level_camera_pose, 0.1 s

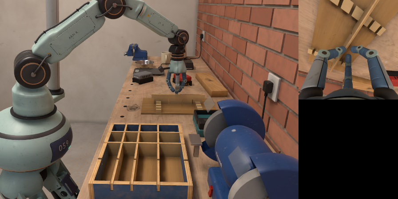R 132 400 1185, 1 100 1, 3 -1 100, 15, tips 0 -16 147, 14 8 146, -13 8 146. Base. Camera 480, 0 36 93, 100 0 0
R533600546501600501503499600015t500500500i500500500m500500500 B500500500

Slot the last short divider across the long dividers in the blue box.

R533604546501600501503499600016t500499500
